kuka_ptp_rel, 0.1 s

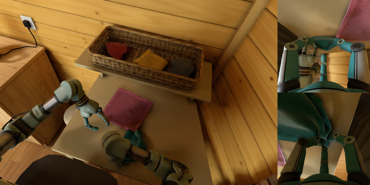R joints 46 22 -77 122 99 -138 -11, 344 -64 15, 8 -4 -100, -88 47 -9, 6, tips 0 -9 145, 15 8 141, -4 6 146. L joints 39 25 -35 103 116 -119 -67, 451 65 109, -10 -57 -81, 92 25 -29, 60, tips 0 38 146, 33 -19 146, -33 -19 146. Torso joints 348. Base. Camera 118 -174 874, 60 13 -79, 29 -95 7

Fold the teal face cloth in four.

R: PTP_REL {A1 0.94, A2 0.04, A3 -0.39, A4 0.46, A5 1.04, A6 -0.12, A7 0.91}
R: GRIP(32.8)
L: PTP_REL {A1 -0.40, A2 0.24, A3 0.47, A4 0.55, A5 -0.15, A6 0.22, A7 -0.38}
L: GRIP(68.8)
L: SET_thumb({thumb_x 0.0, thumb_y 2.5, thumb_z 0.0})
L: SET_index({index_x 1.8, index_y -1.4, index_z 0.0})
L: SET_middle({middle_x -1.9, middle_y -1.4, middle_z 0.0})
